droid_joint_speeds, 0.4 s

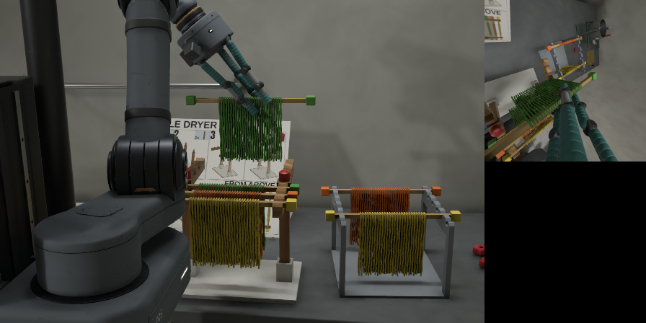R joints -76 -25 19 77 -75 111 -55, 220 513 369, 63 2 -78, 66 51 55, 24. Torso joints 750. Base. Camera 384 -712 581, -16 95 -26, 99 16 -2

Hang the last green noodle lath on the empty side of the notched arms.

[0.17, -0.43, 0.04, 0.81, 0.35, -0.68, 1.06, 0.83, 0.000, 0.000, 0.000, 0.000]
